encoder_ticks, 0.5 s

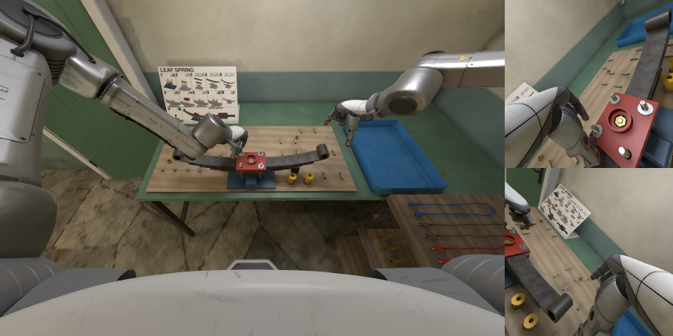R joints 100 86 -111 113 -100 32 -145, 570 -297 277, 0 0 -100, 94 34 0, 69, tips 9 -7 133, 16 109 135, 7 47 81, -11 43 71. L joints 98 44 -128 119 14 -41 116, 586 49 162, 4 0 -100, -88 47 -3, 19, tips 16 -26 122, 17 -75 123, 7 -47 80, -11 -43 71. Torso joints 805. Base. Head 0 55. Camera 129 -2 692, 57 0 -82, 0 -100 0
3183,3022,781,3329,905,2412,397,69,9,-7,133,16,109,135,7,47,81,-11,43,71,3160,2550,587,3402,2207,1579,3363,19,16,-26,122,17,-75,123,7,-47,80,-11,-43,71,805,0,0,2048,2047,2673

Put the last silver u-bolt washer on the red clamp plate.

3182,3023,781,3328,906,2411,395,69,9,-7,133,16,109,135,7,47,81,-11,43,71,3206,2727,533,3337,2215,1979,3184,19,16,-26,122,17,-76,123,7,-47,79,-11,-43,72,805,0,0,2048,2047,2673
